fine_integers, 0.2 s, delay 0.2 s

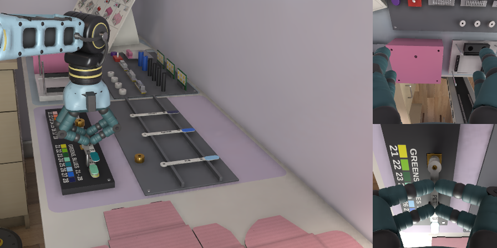R 367 -322 818, 1 0 -100, 100 0 1, 0, tips 19 -8 109, 19 8 109, -19 8 109, -19 -8 109. L 498 246 1023, 0 0 -100, 0 -100 0, 112, tips 19 66 131, 19 -66 131, -19 -66 131, -19 66 131. Base. Camera 243 -1046 1216, 38 82 -43, 92 -38 8
36732,-32163,81755,22121,22222,92,0,1858,-794,10860,1857,783,10871,-1857,769,10895,-1857,-803,10889,49791,24610,102326,31410,8,-44,11170,1855,6611,13104,1857,-6608,13104,-1857,-6608,13104,-1857,6614,13101,0,0,0

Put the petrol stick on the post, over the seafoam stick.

36583,-32420,81772,22324,22057,20,0,1858,-515,10680,1857,399,10609,-1857,369,10595,-1857,-406,10592,49819,24620,102313,31402,8,-33,11170,1855,6611,13104,1857,-6608,13104,-1857,-6608,13104,-1857,6614,13101,-4,21,2
